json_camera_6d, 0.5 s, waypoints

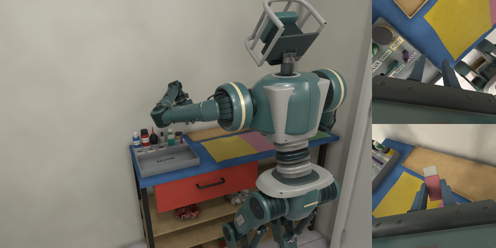R 329 -44 1546, -71 47 52, 48 -22 85, 27. L 22 -11 1406, 39 89 24, 75 -15 -65, 34. Base. Camera 685, -6 -93 -37
{"right": {"position": [0.329, -0.044, 1.546], "rotation": [-0.514, -0.855, 0.072, 0.482, -0.218, 0.849], "gripper": 0.027}, "left": {"position": [0.022, -0.011, 1.406], "rotation": [0.543, -0.430, 0.721, 0.746, -0.147, -0.650], "gripper": 0.034}, "base": [0.000, 0.000, 0.000]}

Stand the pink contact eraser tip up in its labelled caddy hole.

{"right": {"position": [0.198, -0.001, 1.458], "rotation": [-0.385, -0.886, -0.259, 0.131, -0.331, 0.935], "gripper": 0.024}, "left": {"position": [0.091, -0.025, 1.412], "rotation": [0.160, -0.415, 0.896, 0.800, -0.477, -0.364], "gripper": 0.036}, "base": [0.000, 0.000, 0.000]}
